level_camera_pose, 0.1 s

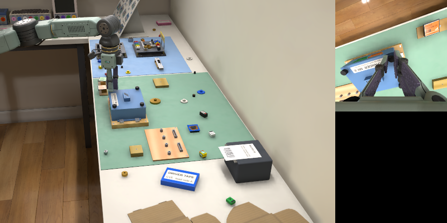R -207 708 1498, 0 100 0, 13 0 99, 13. Base. Camera 1578, 1 48 88, 100 -2 0
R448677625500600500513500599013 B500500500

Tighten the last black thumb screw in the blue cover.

R448677625500600500511500599008
